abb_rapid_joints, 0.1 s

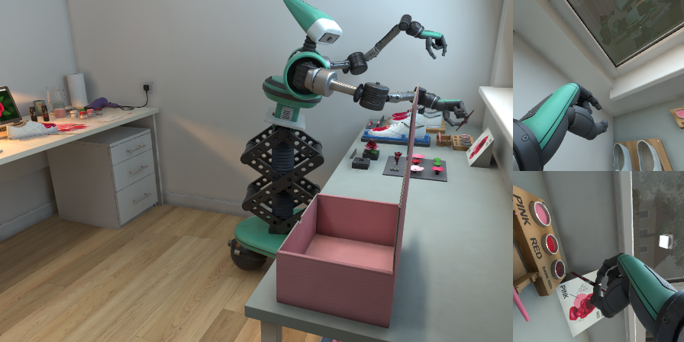R joints 89 31 -86 82 7 -78 46, 727 -213 108, 35 -67 -66, 93 16 33, 0, tips 19 35 106, 21 52 108, 6 45 63, -10 43 56, -22 42 51. L joints 99 25 -48 82 38 -86 37, 699 126 365, 35 0 -94, -94 1 -35, 13, tips 15 -27 124, 15 -67 125, 6 -43 74, -10 -40 66, -21 -39 60. Torso joints 166. Base. Camera 51 -1978 519, -10 94 -34, 99 10 -2
T_ROB_R: MoveAbsJ [89.2,31.1,-86.5,82.1,7.1,-77.7,46.0], vmax, fine, tool0;
T_ROB_R: g_MoveTo 0.0;
T_ROB_R: Set_thumb [18.7,34.6,106.4];
T_ROB_R: Set_index [20.9,52.1,108.1];
T_ROB_R: Set_middle [6.3,45.4,62.7];
T_ROB_R: Set_ring [-9.9,43.4,55.6];
T_ROB_R: Set_little [-21.7,41.5,50.5];
T_ROB_L: MoveAbsJ [99.1,25.3,-48.2,81.9,37.8,-85.7,36.7], vmax, fine, tool0;
T_ROB_L: g_MoveTo 13.5;
T_ROB_L: Set_thumb [15.3,-26.6,123.8];
T_ROB_L: Set_index [15.1,-66.6,125.3];
T_ROB_L: Set_middle [6.4,-43.4,73.8];
T_ROB_L: Set_ring [-9.9,-40.0,66.2];
T_ROB_L: Set_little [-21.1,-39.3,59.5];
Set_torso [166.3];
Set_base [0.0,0.0,0.0];

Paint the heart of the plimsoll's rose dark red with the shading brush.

T_ROB_R: MoveAbsJ [92.2,36.2,-86.7,97.8,12.5,-84.1,39.1], vmax, fine, tool0;
T_ROB_R: Set_thumb [19.0,40.9,103.3];
T_ROB_R: Set_index [20.8,45.8,103.9];
T_ROB_R: Set_middle [6.3,45.5,62.8];
T_ROB_R: Set_ring [-10.0,43.6,55.4];
T_ROB_R: Set_little [-21.3,41.5,50.5];
T_ROB_L: MoveAbsJ [99.4,25.2,-48.1,81.8,37.9,-85.9,36.6], vmax, fine, tool0;
T_ROB_L: g_MoveTo 13.7;
T_ROB_L: Set_thumb [15.3,-26.7,123.8];
T_ROB_L: Set_index [14.8,-66.8,125.7];
T_ROB_L: Set_middle [6.4,-43.6,73.2];
T_ROB_L: Set_ring [-9.9,-39.9,66.2];
T_ROB_L: Set_little [-21.6,-39.3,59.4];
Set_torso [164.5];
Set_base [0.0,-0.1,0.0];
